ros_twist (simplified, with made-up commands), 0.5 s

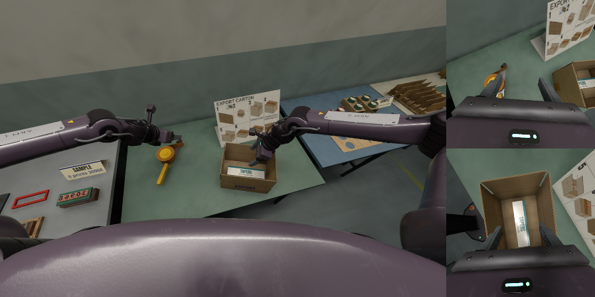R 473 -125 237, 6 37 -93, 99 -16 0, 79. L 527 246 320, 58 -18 -79, -29 -96 0, 78. Base. Camera 125 3 845, 54 1 -84, 2 -100 0

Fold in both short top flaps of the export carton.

right_twist: {linear: {x: 0.031, y: -0.078, z: 0.022}, angular: {x: -0.10, y: 0.11, z: -1.09}}
right_gripper: {position: 0.092}
left_twist: {linear: {x: 0.001, y: -0.143, z: -0.064}, angular: {x: -0.03, y: -0.01, z: -1.00}}
left_gripper: {position: 0.045}
cmd_vel: {linear: {x: 0.000, y: 0.000}, angular: {z: 0.000}}
